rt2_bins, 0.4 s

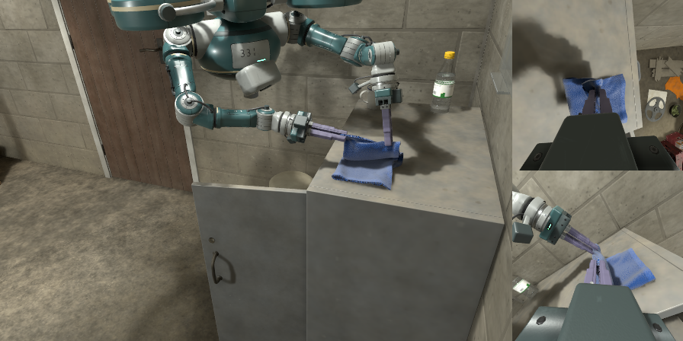R 429 143 997, 68 72 -13, 50 -59 -63, 4. L 504 241 990, 35 -7 -94, 63 -72 28, 7. Camera 1237 -397 1435, -82 29 -49, 36 93 -7

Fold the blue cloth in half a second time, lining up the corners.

0 143 113 109 160 172 120 255 141 114 112 123 122 127 236
